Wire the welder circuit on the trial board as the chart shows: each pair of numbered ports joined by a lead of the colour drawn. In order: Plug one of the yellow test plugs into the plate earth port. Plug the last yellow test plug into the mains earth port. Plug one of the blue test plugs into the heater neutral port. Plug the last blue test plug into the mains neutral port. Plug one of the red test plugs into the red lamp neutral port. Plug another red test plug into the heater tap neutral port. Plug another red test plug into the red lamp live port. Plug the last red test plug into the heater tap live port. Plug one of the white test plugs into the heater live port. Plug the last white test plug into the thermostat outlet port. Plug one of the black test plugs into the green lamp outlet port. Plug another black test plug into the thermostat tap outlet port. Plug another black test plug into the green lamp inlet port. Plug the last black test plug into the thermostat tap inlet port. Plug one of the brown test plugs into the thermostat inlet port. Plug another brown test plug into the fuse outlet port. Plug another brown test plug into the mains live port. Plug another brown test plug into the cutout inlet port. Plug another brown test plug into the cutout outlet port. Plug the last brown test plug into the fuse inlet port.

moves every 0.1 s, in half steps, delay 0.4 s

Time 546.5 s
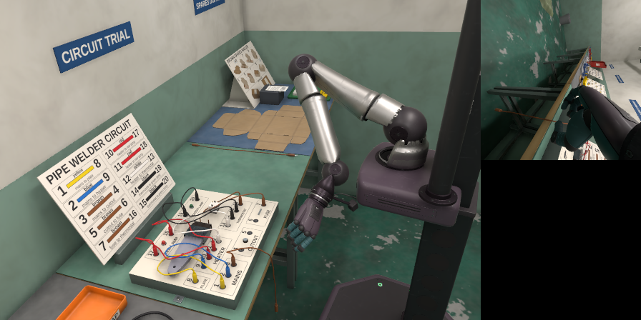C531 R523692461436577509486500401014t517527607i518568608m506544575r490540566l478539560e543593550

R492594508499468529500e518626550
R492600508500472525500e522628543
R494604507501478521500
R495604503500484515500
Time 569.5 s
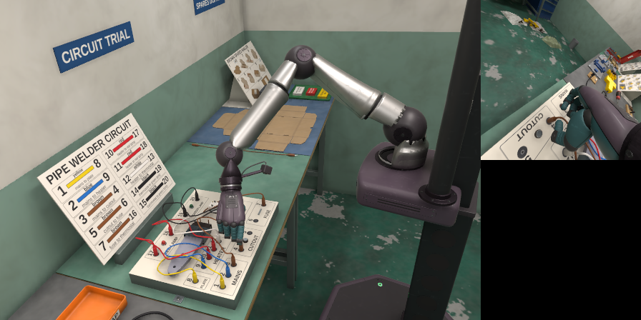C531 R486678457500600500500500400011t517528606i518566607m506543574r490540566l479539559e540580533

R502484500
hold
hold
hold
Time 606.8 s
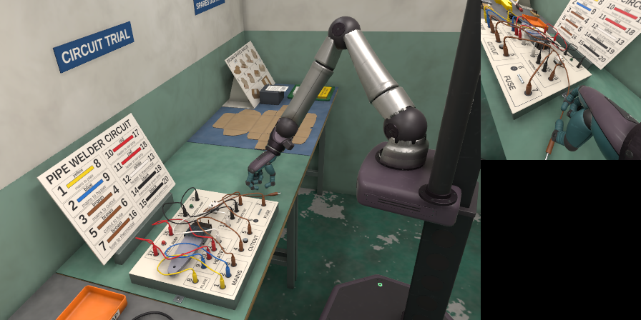C531 R505692532506597477404500473010t517529606i517565608m506544575r490540566l478539560e574568559

R507500504500452498500
R508500502500452498500
R508500502500452498500
R510500502500452500500e470516488
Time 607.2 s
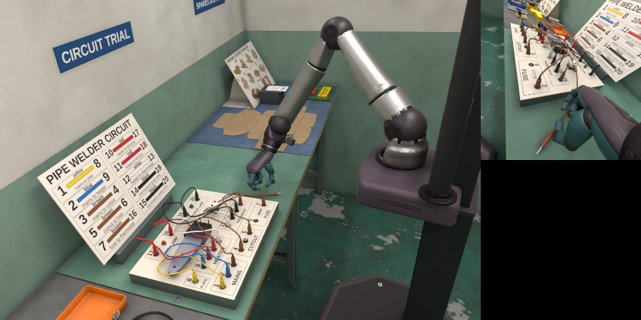C531 R506692532512597479415500448010t517529606i517565608m506544575r490540566l478539560e568568555

R508498502500452500500
R508498502500452500500
R508498502500452500500
R508500502500452500500
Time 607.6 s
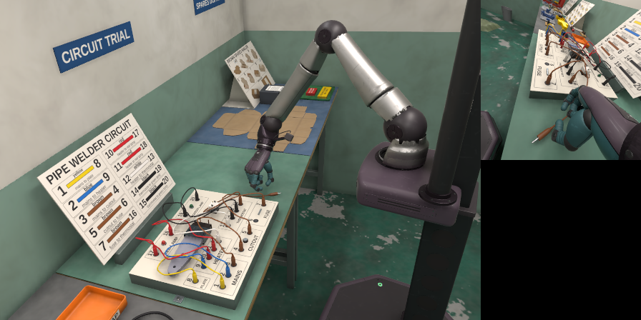C531 R508692533518597484433500426010t517529606i517565608m506544575r490540566l478539560e563571554

R508498502500452500500
R508498502500454500500
R508498502500454500500
R508500500500452500500
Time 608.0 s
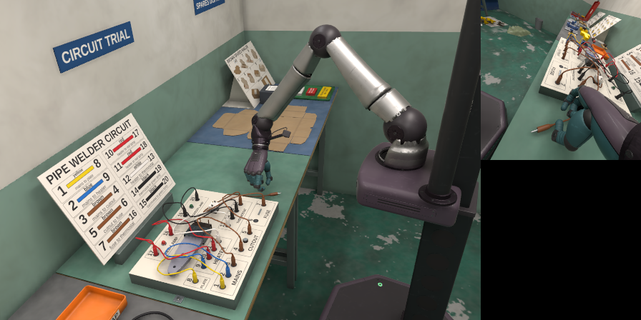C531 R509692534521597489455500410010t517529606i517565608m506544575r490540566l478539560e559573552

R508500500500452498500
R508500502500452498500
R508498502500454500500
R506498501500460500500
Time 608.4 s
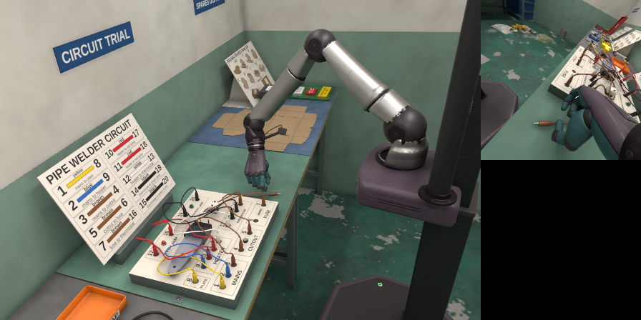C531 R510692534523597496481500402010t517529606i517565608m506544575r490540566l478539560e555576551

R506498501500468500500
hold
hold
hold
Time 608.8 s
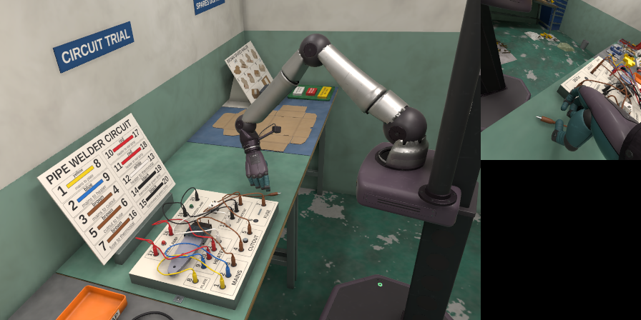C531 R511692535524597502508500400010t517529606i517565608m506544575r490540566l478539560e551578549

hold
R508508500501498496500
R514520501500498490500
R519534505501498486500
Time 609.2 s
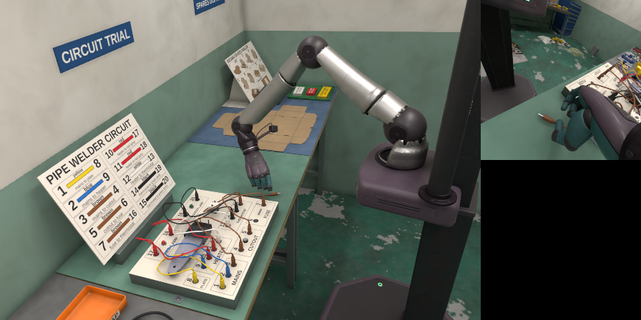C531 R511692535524597504516500401010t517529606i517565608m506544575r490540566l478539560e550579548

R521542505502500484500e470538497
R517544504503500486500
R512540503
R506530501
R504522501
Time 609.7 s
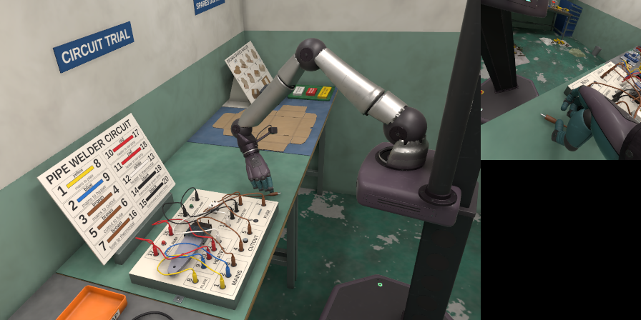C531 R513696535529595505517500401010t517529606i517565608m506544575r490540566l478539560e547583548

R502512500
hold
hold
hold
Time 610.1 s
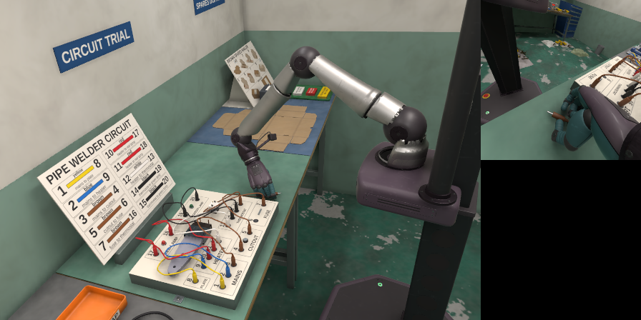C531 R515702536534594506517500401010t517529606i517565608m506544575r490540566l478539560e544588548

Rt500504500i500495500
hold
Ri501495500
Rt500502500i501495500
Rt500502500i501495500
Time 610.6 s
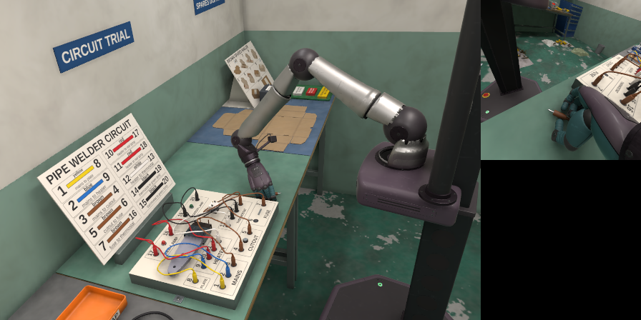C531 R515703536534594506517500401009t517530606i518564608m506544575r490540566l478539560e544588548

Rt500498500i500495500
Rt500498500i500499500
Rt500502498i500498498m500500499r500500499l501500499
Rt501506498i501495497m500500497r500500497l501500497
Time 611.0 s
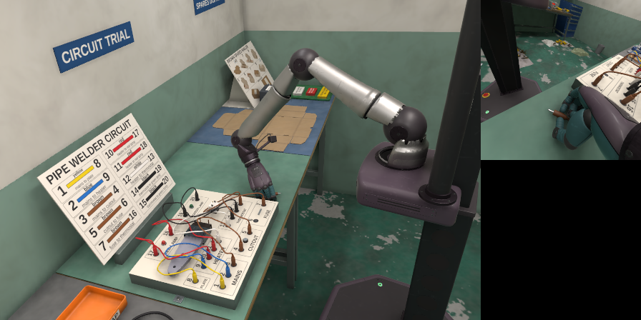C531 R515703536534594506517500401002t518534606i519557608m506544575r490540566l478539560e544588548

Rt501508497i501494496
R502496500t501503499i501496498m500500497r500500497l501500497
R502490500t500502499i500497499m500500497r500500497l501501497
R502484500m500500497r500500497
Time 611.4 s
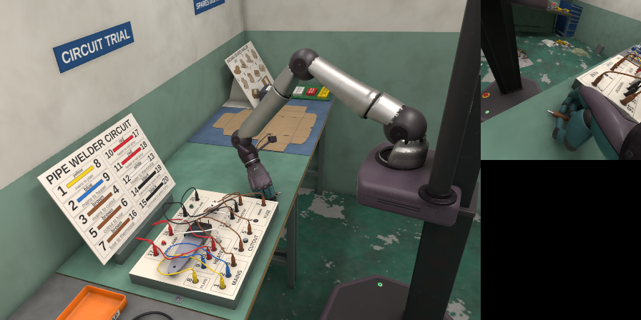C531 R515704536534594506517500401000t518534605i519555607m506544573r490540565l479539559e544588548

R502478499m500500497r500500497l500501498
R502472499m500500497r500501498
R502468500
R502472500m500500498l500501499
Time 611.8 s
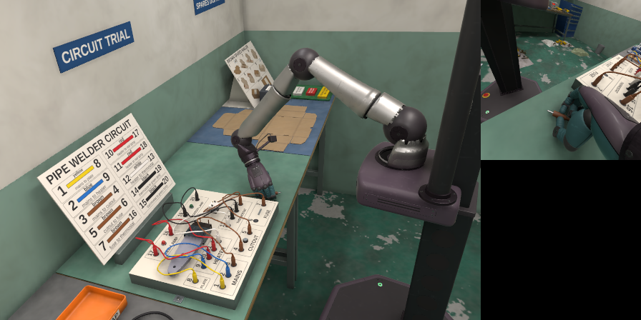C531 R515702536534594506517500401000t518535606i519555608m506544569r490540561l479540555e544587548

Rr499501499
R502492500
hold
hold
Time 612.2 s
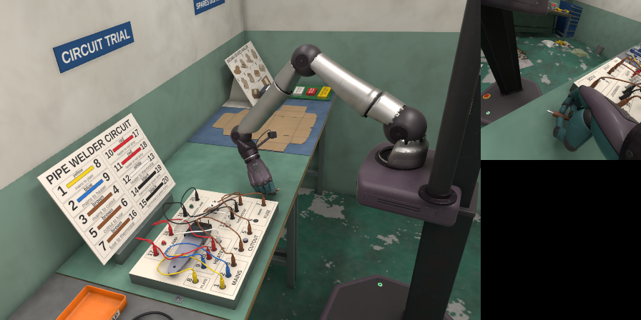C531 R515698536534594506517500401000t518535606i519555608m507544566r491541559l479540553e546584548

hold
R502482500498502508500
R503462503494504515500
R503434503491506527500
R503414505489508536500
R503402505487512542500
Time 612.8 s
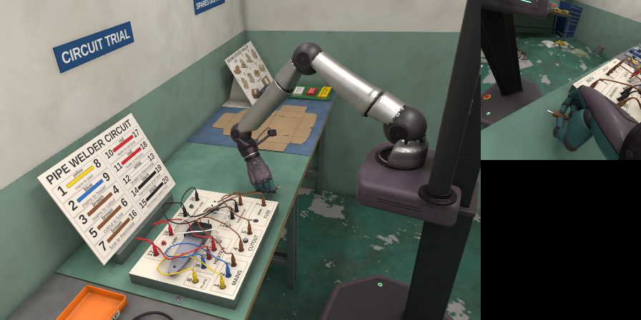C531 R515697536534594506517500401000t518535606i519555608m507544566r490541558l479541553e547583548

R501398502487512544500t500503499i501496498m500501499r500501499l500500499
R501406496487512544500
R497418487487512544500t500504498i501495497m500501498r500501498e586438495
R492438473487512544500t500503499i501496498
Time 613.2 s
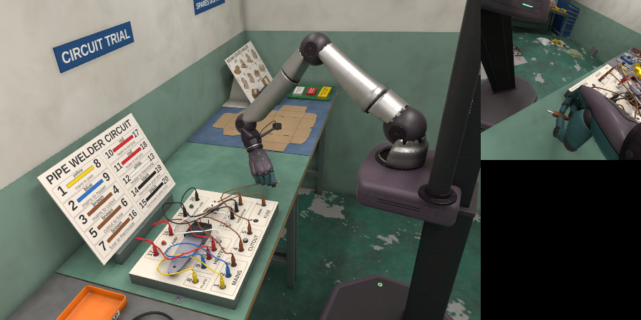C531 R515687536519598500513498401000t518535606i519555608m507544566r490541558l479541553e559571550

R485456459487512544500
R479476443487512544500
R476490430487512544500
R474500421486512546500t500504498
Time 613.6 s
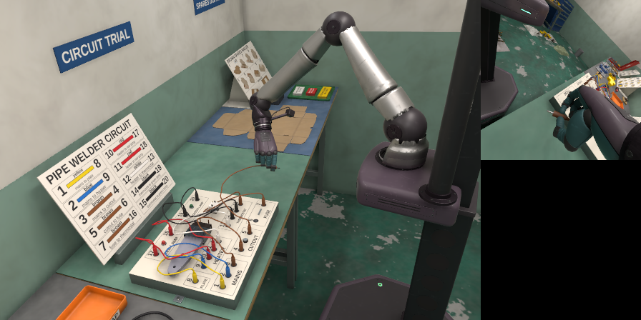C531 R513672535493600493507493400000t517535606i519555607m507545564r490542557l478541552e574560550

R473506419486512546500t501505497i501495497l500501499e536530554
R473510419487512544500t501506497i501494497e543560585
R473510419487512544500t501507497i501493496e549596611
R473508417487512544500t501508496m500500499e552636630
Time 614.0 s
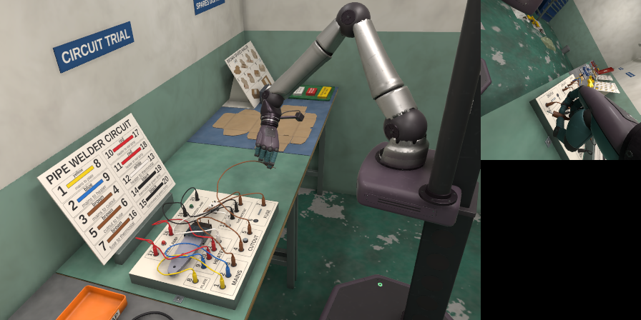C531 R509667525468594487503487401000t517535606i519555608m507545563r490542557l478541552e581558552

R471506417486512546500e551680636
R471506419486512546500t501509496i501491495e545718627
R470506422487512544500e536746604
R473516427487512542500e522758569
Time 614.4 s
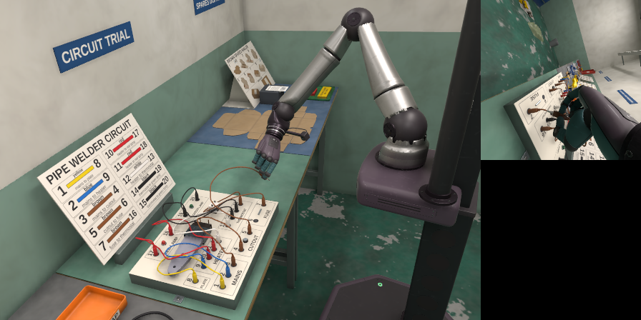C531 R503669511445582484500481402000t518535606i520555608m507545563r490542556l478542551e588571568

R473528434488510538500
R481538452491508527500
R490540473t502508496i499493496r500501499
R499530489t501505497i498495497
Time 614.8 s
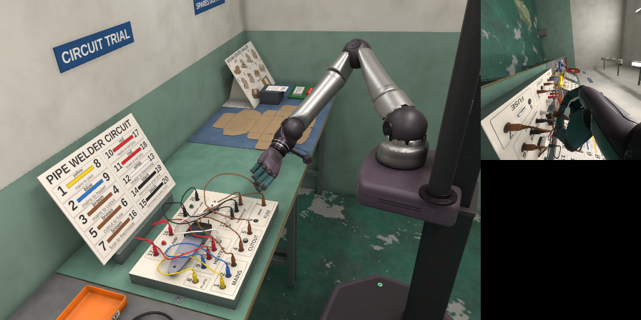C531 R497670498426565483500474403000t517535606i521554608m507545562r490542556l478542551e594607586

Rt501504498i498496498
R502506499500500502500m500500501r500500501l501500501
hold
Rr500499501l501499501
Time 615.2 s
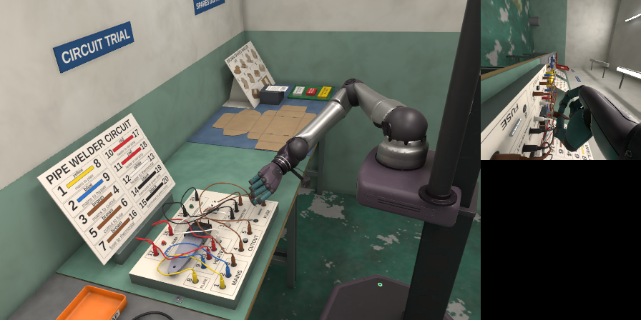C531 R493676491417553484500470405000t518535606i520554608m507545562r490543556l478542551e595633587

hold
R500500498504500499500
R500504494516500500500
R497510489527500500500
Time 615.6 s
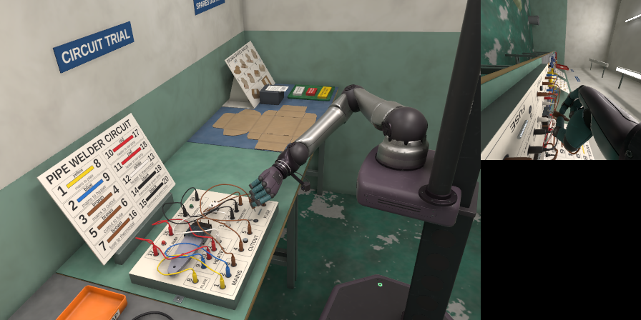C531 R494677491416552483500469405000t518535606i519555608m507545563r490543557l478542552e596635587

R498514485535500500500e435418490
R495516486537500499500e428406484
R497518489535500500500e424404475
R497520489529500501500
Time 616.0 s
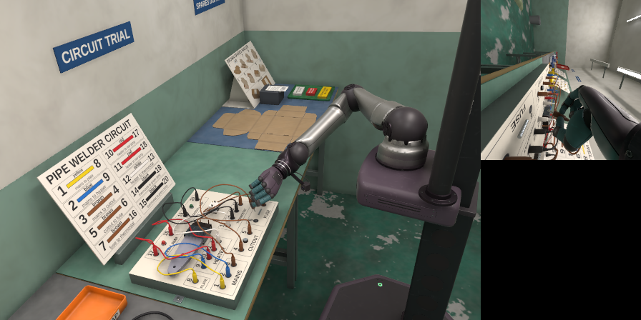C531 R493678490416553486500474404000t518535606i519555608m507545563r490542557l479541552e592631587

R500518494520500501500
R501514496
hold
hold
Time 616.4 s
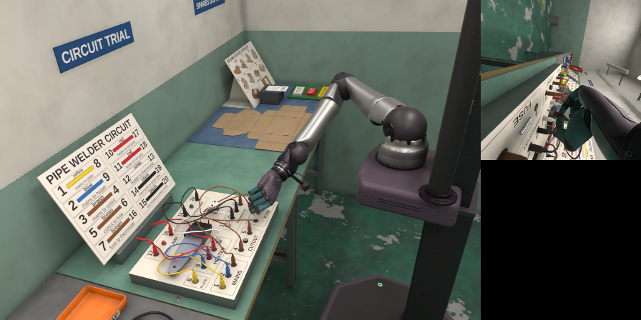C531 R492681489416555497500494400000t518535606i519555608m507545563r490542557l479541552e581617584

hold
R504506499
R506512500e498508500
R508514500e498506500
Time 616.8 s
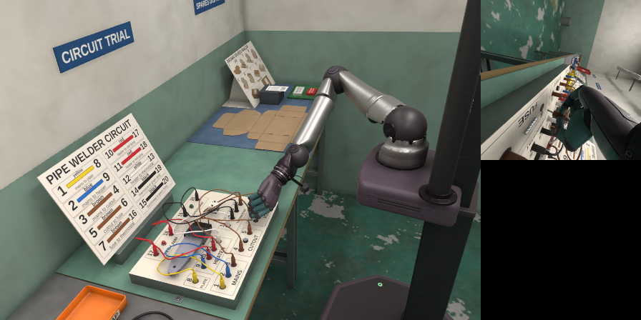C531 R492683488416554500500500400000t518535606i519555608m507545563r490542557l479541552e578614582

R508512500e498504500
R508510500e498500500
R506508500
R506506501
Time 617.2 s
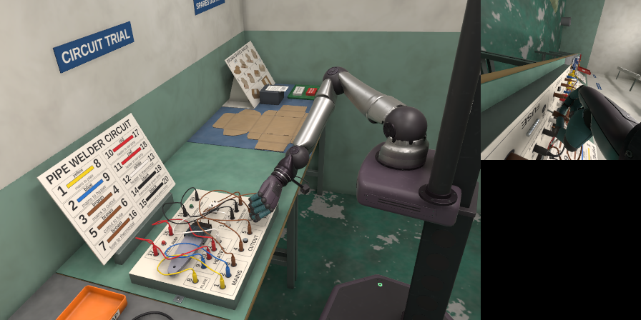C531 R493685488416555500500500400000t518535606i519555608m507545563r490542557l479541552e577615582

R506504501
R506504501t501505498i501495497
R506504500t501506498i501494497r500501499
R508504500i501493496l500501499
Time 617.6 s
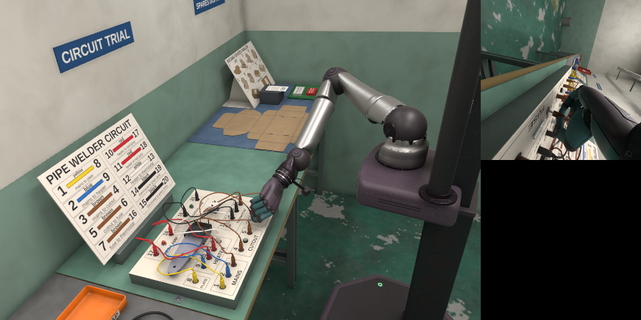C531 R494686488416554500500500400000t518535606i519555608m507545563r490542557l479541552e577615582

R513504499t502507497
R516504500t503508496i502492495
R516504500t503509496i502491495m500500499
R514504501
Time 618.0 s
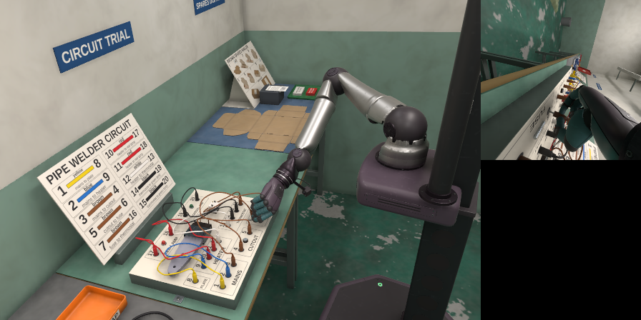C531 R494687488416554500500500400000t516535606i519555608m507545563r490543556l478541552e578616582

R510504500
R506504501
R501506502500500498500
R498506501500500490500
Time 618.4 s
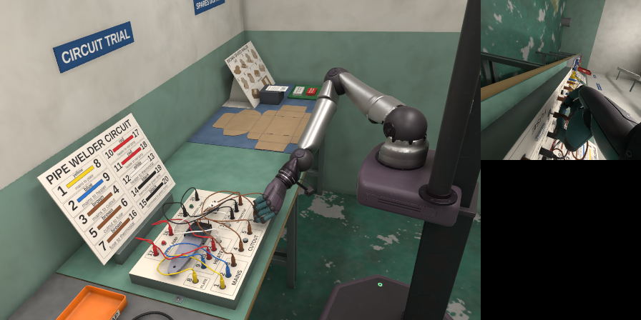C531 R496687488416554500500500400000t517535606i520555609m507545563r490543556l478542551e579616583

R496506501499500479500
R497504497499500471500
R501504496500500467500
R502502499500500465500
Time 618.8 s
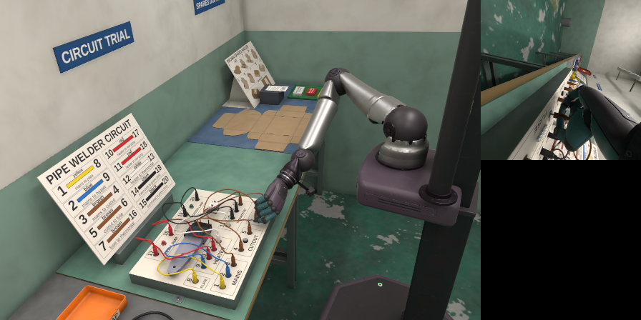C531 R497688489417556500500500400000t518535606i520555609m507545562r490543556l478542551e579615583

R502502500500500465500
R500502500500500475500
hold
R502500500
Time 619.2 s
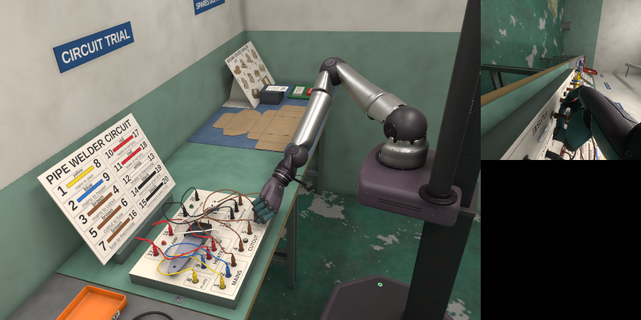C531 R497689488428569500500500400000t517535606i520555609m507545562r490543556l478542551e572601577

hold
hold
Rt501510495
Rt501506497i500495496m500499503r500499502l500499501
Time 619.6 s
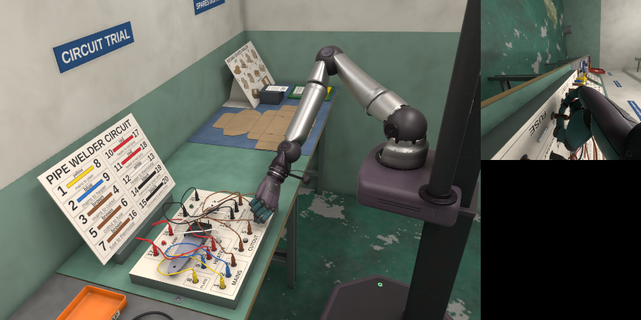C531 R497689489435576500500500400001t517535606i520555609m507545562r490543556l478542551e568593573

Rt500499499i499503498m500498507r500496504l501499502
Rt501494502i499510499m500501508r500498508l501498507
Rt500493501i498510500m500500509r500499508l500498505
Rr500500506l500499503
Rt500498499i499502500m499500502r500500504l500500502
Rm499500501r499500504
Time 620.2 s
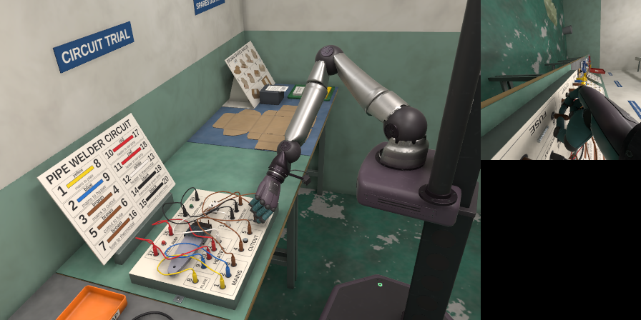C531 R497689489436577500500500400001t517534606i519557607m507543567r490540559l479541553e569593573

Rl500500502
Rm500499501
R500498500501500496500r500501501
R500496500500500484500r500501500
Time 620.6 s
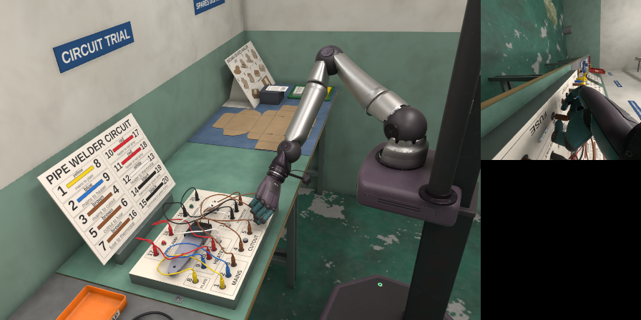C531 R497689489436576500500500400012t517528607i517566608m506544574r490540566l478539558e569593573

R498490500499500469500
R496486499500500459500r500501499
R494482499501500453500
R494482499502500451500
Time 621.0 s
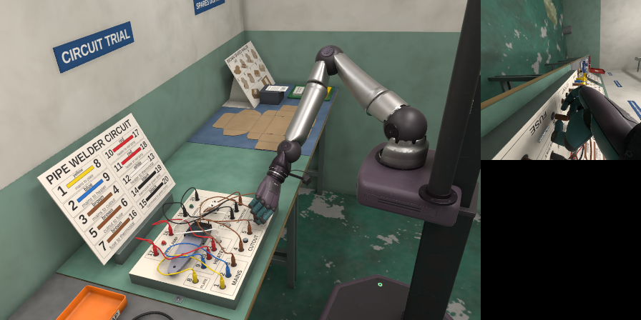C531 R497689489436577500500500400011t517528606i517566608m506543574r490540568l478539559e568591571

R494482499500500451500r501500500
R496482499500502451500
R496482501500502451500m500501500r500499499
R496482501500500451500
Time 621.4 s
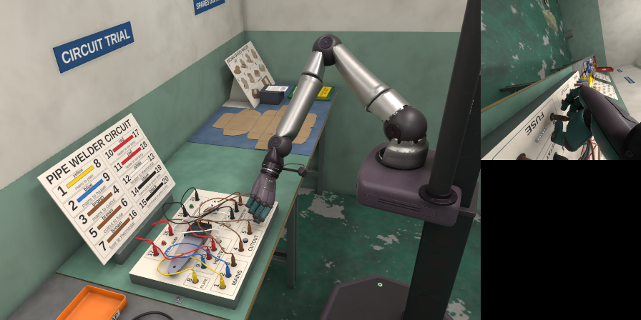C531 R497688489455589500500500400011t518528606i517566608m506543574r490541567l478539559e562577558

R496484501501500453500
R498488500500500467500
R502494500500500482500
hold
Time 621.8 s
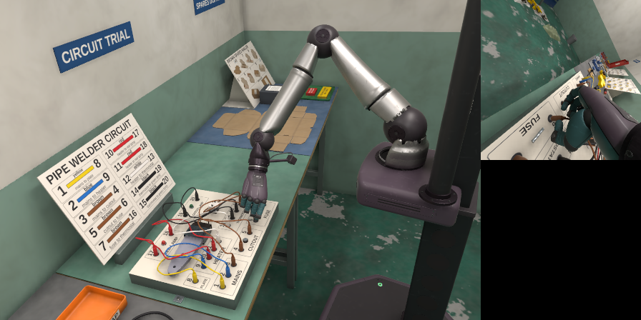C531 R497686488482598500500500400012t518528606i517566608m506544574r490541566l478539559e555571546

hold
hold
R502498500
R500498502t500505500i501495500
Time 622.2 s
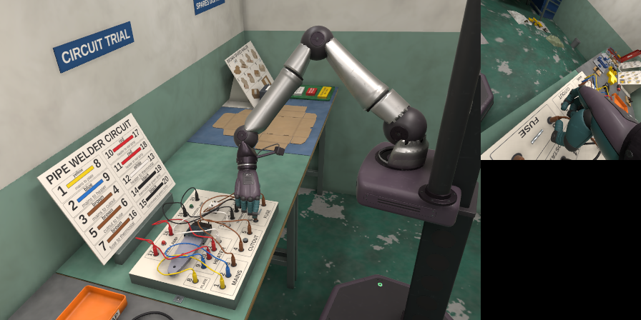C531 R497684488500600500500500400012t518528606i517566608m506544574r490540566l478539559e552571541

R497498503
R495500503i501495500
Rt500502500i500495500
Ri500495500
Rt500502500i500495500
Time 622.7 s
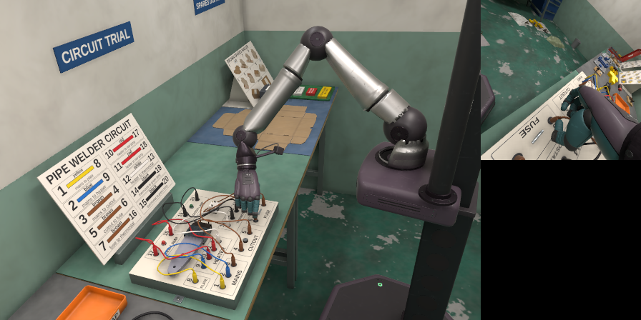C531 R497684488500600500500500400007t518531606i518562608m506544574r490540566l478539559e551571541

Rt500503500i501495500
Rt500503500i501495500
R504498501t500503500i501495499
R506500501t500499500i500497499
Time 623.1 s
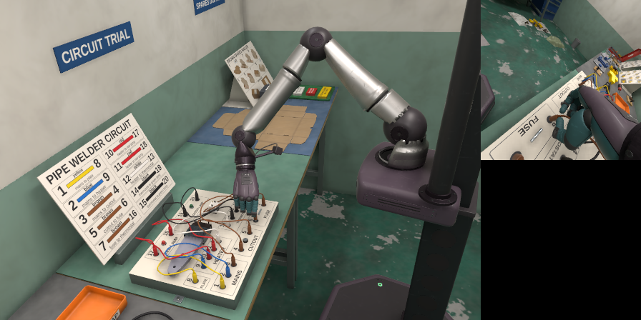C531 R497684489500600500500500400001t518534606i518557608m506544574r490540566l478539559e551571541

R510504502t500503498i500495497m500500499
R510508502t501509495i502491494m500500497r500500497l501500498
R506512501t502513493i503488492m500500497
R500514500m500500497r500500497l501501497
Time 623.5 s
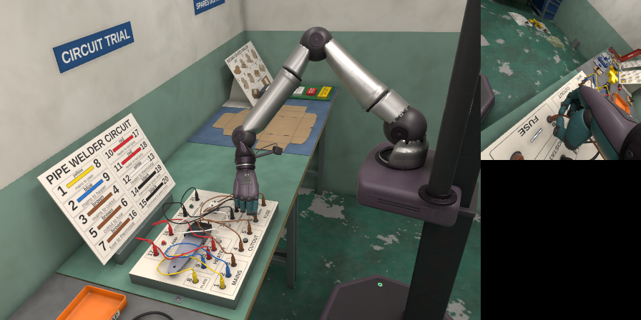C531 R497684489500600500500500400000t517536607i519553609m506544574r490540566l478539559e551571541

R498516500m500500497r500500497
R500514498m500500497l500500498
R505514497m500500497r500500497l500500498
R509512498
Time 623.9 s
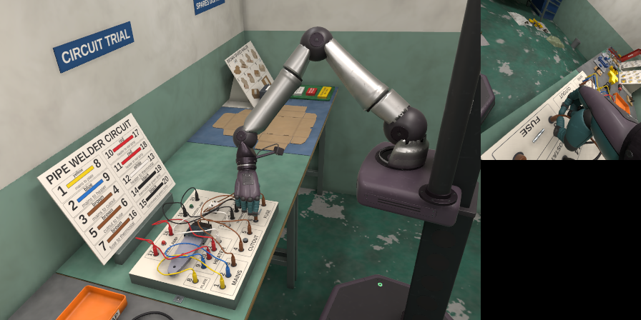C531 R497685489500600500500500400000t518536606i519552608m506544571r490540563l479540557e551572542

R510510500m500500497r500501497l500501498
R509506506
R508508508m500500497r500501498l500501498
R504510509
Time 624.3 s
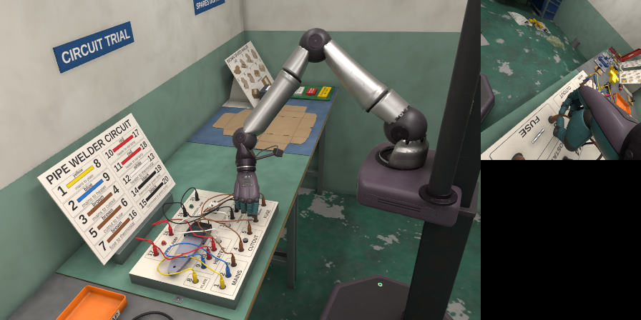C531 R497686488500600500500500400000t518535606i519552607m506544568r490540560l479540554e550573541

R502510507m500500497r500501498l500501498
R501510504
R502510500
Rm500501500r499502499
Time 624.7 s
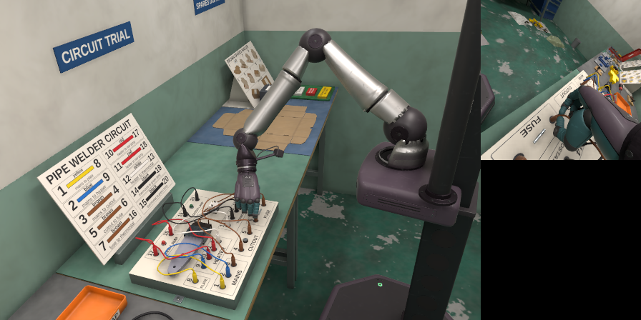C531 R497686489500600500500500400000t518536606i519552607m506544565r490541557l478541552e551573542

hold
hold
R506506501t501512494i502489494r500500501
R506502501t501506497i501497497m500500502r500498504l501498502
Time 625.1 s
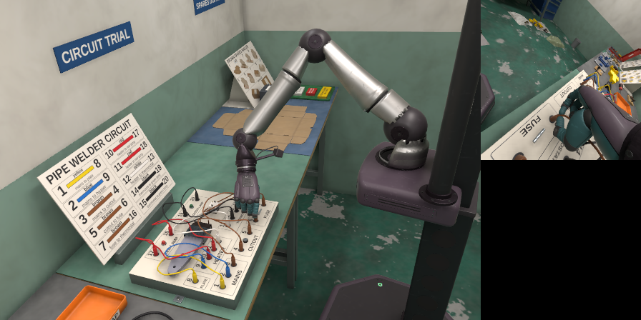C531 R497686489500600500500500400000t518535606i519552607m506545563r490542556l478542551e550573542

Rt500498501i499508500m500499505r501496505l501498506
Rt500493502i498513501m500498511r500498508
R504500501t500491502i498514501l500499503
R502496500i499507500m500500507l500500502
R502486500t500498499i500502500m500501504r500500502l500500502
R502472500
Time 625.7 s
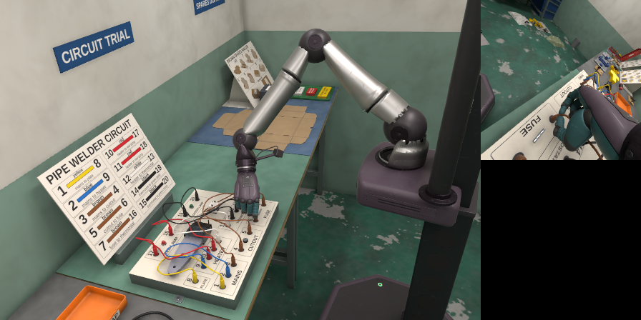C531 R497687489500600500500500400000t518535606i519556607m506544566r490540560l479540555e550573542

R502454500m499500500r500500501
R502440499m500500498l500500501
R502432499
R504432499
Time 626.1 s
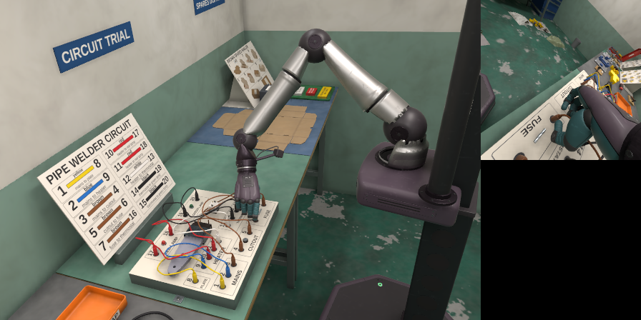C531 R497686489500600500500500400012t518528607i518566607m506544576r490540565l478540558e551572542

R504440499l501499501
R504452499
R502470499
hold
